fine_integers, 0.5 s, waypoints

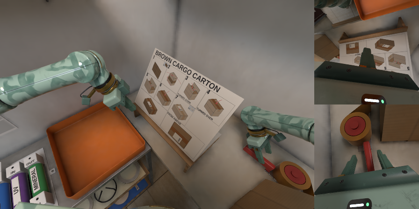R 385 -451 62, -47 -46 -75, -70 72 0, 60. L 433 128 280, 11 -44 -89, 97 25 0, 0. Base. Head 5 49. Camera 110 7 672, 66 6 -75, 9 -100 0
38514,-45053,6217,9239,-22749,3476,5985,43257,12843,27980,16855,21704,-4033,0,0,0,0,865,8467

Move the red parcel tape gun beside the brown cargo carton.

36673,-46520,1719,9137,-22778,3435,5985,43250,12844,27994,16855,21701,-4035,0,6,-2,0,865,8467
